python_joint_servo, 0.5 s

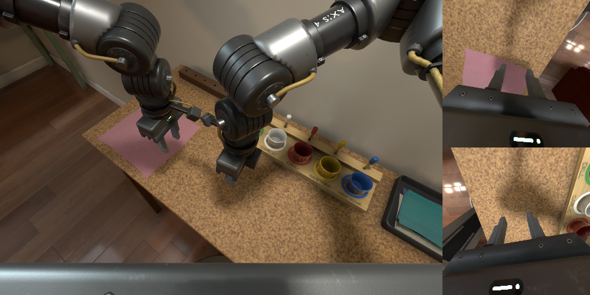R joints 105 2 -104 124 -70 5 149, 364 -34 971, 0 0 -100, 88 -47 0, 42. L joints 112 17 -120 116 -61 9 67, 457 139 970, 0 0 -100, -88 48 0, 42. Torso joints 756. Base. Head 0 56. Camera 122 1 1440, 56 0 -83, 0 -100 0
right.servo_j([1.832, 0.040, -1.822, 2.171, -1.226, 0.082, 2.604])
right.gripper.move(0.042)
left.servo_j([1.946, 0.301, -2.087, 2.032, -1.059, 0.154, 1.177])
left.gripper.move(0.042)
torso.move(0.756)
base.move(0.000, 0.000, 0.000)
head.move(0.001, 0.978)

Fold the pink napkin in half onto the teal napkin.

right.servo_j([1.831, 0.044, -1.822, 2.174, -1.225, 0.079, 2.603])
left.servo_j([1.945, 0.297, -2.086, 2.032, -1.060, 0.154, 1.181])
base.move(0.000, 0.000, 0.184)
head.move(0.002, 0.978)
